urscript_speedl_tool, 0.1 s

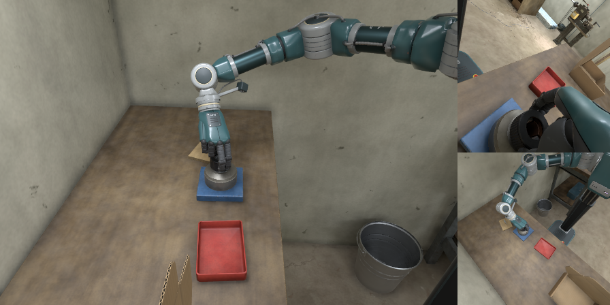R -19 533 700, 0 100 -1, 27 -1 -96, 52, tips 15 13 124, 23 80 126, 6 80 126, -10 43 56, -22 42 51. Base. Camera 1486, 0 59 81, 100 -1 0

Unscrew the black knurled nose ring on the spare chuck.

speedl(in_tool([0.005, 0.007, 0.000, 0.03, 0.04, -2.09]), a=5)
rq_move(157)
set_thumb([0.000, 0.000, 0.000])
set_index([0.000, 0.000, 0.000])
set_middle([0.000, 0.000, 0.000])
set_ring([0.000, 0.000, 0.000])
set_little([0.000, 0.000, 0.000])
set_base([0.000, 0.000, 0.00])
